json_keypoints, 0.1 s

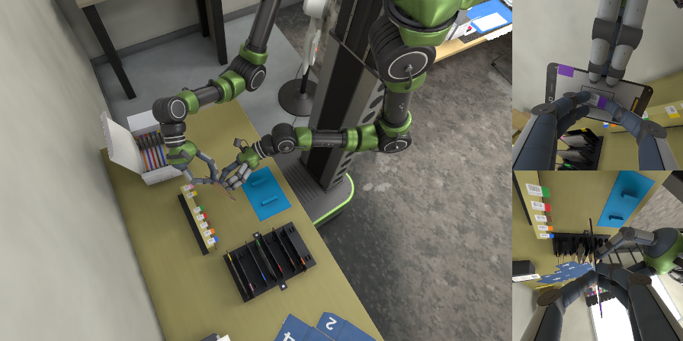R 540 87 1040, -36 66 -66, -93 -31 20, 0, tips 0 -8 144, 12 5 146, -12 6 146. L 511 111 1012, 96 26 -7, 16 -76 -63, 21, tips 0 19 146, 12 -18 147, -12 -19 147. Base. Camera 673 537 1963, -25 -38 -89, -84 55 0
{"right": {"points": [582.8, 7.7, 1119.4, 549.2, 90.0, 1038.1, 530.6, 83.8, 1042.0], "thumb": [0.0, -8.2, 144.1], "index": [11.5, 5.5, 145.9], "middle": [-11.5, 5.6, 145.9]}, "left": {"points": [395.9, 79.9, 1020.0, 514.7, 95.7, 998.7, 508.2, 126.5, 1024.4], "thumb": [0.0, 19.3, 145.7], "index": [11.5, -18.4, 146.8], "middle": [-11.5, -18.6, 146.5]}, "base": [0.0, 0.0, 0.000]}

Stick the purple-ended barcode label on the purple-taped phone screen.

{"right": {"points": [583.0, 9.0, 1120.7, 548.1, 90.5, 1039.2, 529.6, 83.6, 1042.6], "thumb": [0.0, 9.1, 135.2], "index": [11.5, -9.8, 138.1], "middle": [-11.5, -11.2, 137.0]}, "left": {"points": [395.6, 81.8, 1021.2, 514.5, 95.4, 998.6, 508.6, 127.4, 1024.8], "thumb": [0.0, 20.8, 145.7], "index": [11.5, -20.0, 146.8], "middle": [-11.5, -19.6, 146.5]}, "base": [0.0, -0.2, 0.000]}
